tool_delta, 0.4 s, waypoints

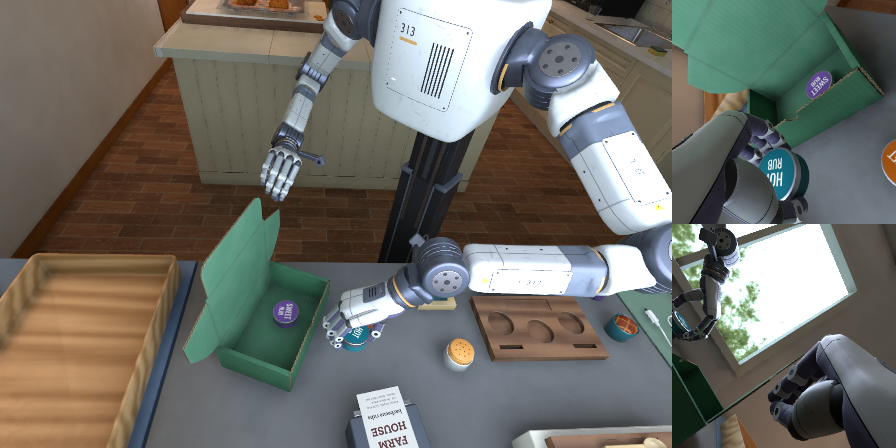R -86 516 601, -24 44 -87, 33 -80 -50, 0, tips 14 39 123, 21 48 125, 4 50 125, -12 51 122, -28 53 109. L 85 595 312, -5 98 -21, 99 3 -9, 47, tips 15 -17 124, 21 -78 125, 3 -80 125, -12 -74 121, -28 -75 109. Base. Camera 696, 6 70 71, 100 -8 0

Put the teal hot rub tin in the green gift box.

R510502503498513516501t501504499i501502500m500500500r500500500l500500500 L500392488502500509485t501485497i499510498m500506499r500500500l500500500 B500500500
